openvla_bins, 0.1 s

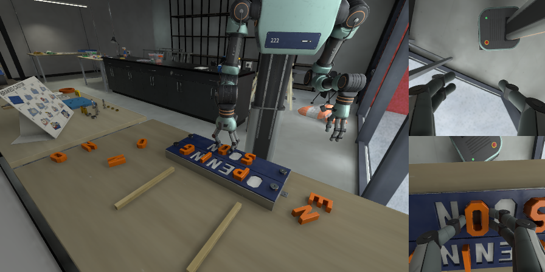R 89 49 805, 0 89 45, 81 26 -53, 36, tips 0 -27 145, 12 27 146, -12 27 146. L 593 -12 860, -3 89 46, 24 -45 86, 77, tips 0 48 145, 12 -46 147, -12 -46 146. Base. Camera 479, 3 -89 -46

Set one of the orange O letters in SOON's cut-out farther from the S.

128 127 127 128 128 128 83 128 127 128 128 129 128 128 129 128 128 128 128 128 128 128 157 128 128 128 128 128 128 128 128 128 128 128 128
